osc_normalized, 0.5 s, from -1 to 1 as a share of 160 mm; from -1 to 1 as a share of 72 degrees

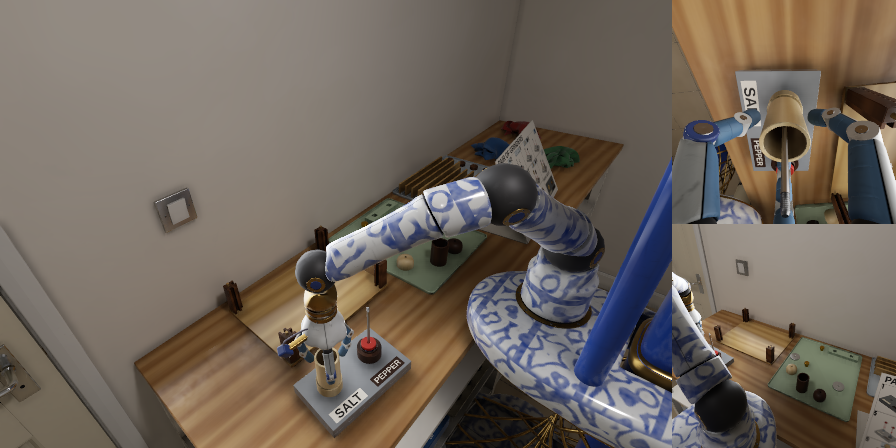R 345 469 121, 0 0 -100, 81 -59 0, 62, tips 0 -39 147, 33 20 146, -34 19 146. Base. Camera -47 794 812, 59 -58 -56, -72 -69 -6

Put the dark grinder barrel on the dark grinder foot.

[0.039, -0.324, 0.509, 0.000, 0.000, 0.000, 0.10, 0.000, -0.006, 0.000, 0.000, 0.000, 0.000, 0.000, 0.000, 0.000, 0.000, 0.000, 0.000]
